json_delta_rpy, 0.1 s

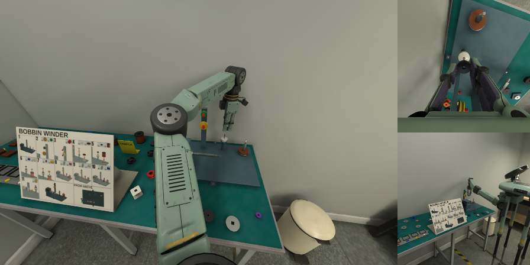R 839 -49 180, 0 2 -100, -96 -26 -1, 28. Base. Camera 243 12 554, 80 11 -58, 14 -99 0

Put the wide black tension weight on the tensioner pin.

{"arm": {"position": {"x": 0.0, "y": -0.3, "z": -6.8}, "grip": 0.15}}
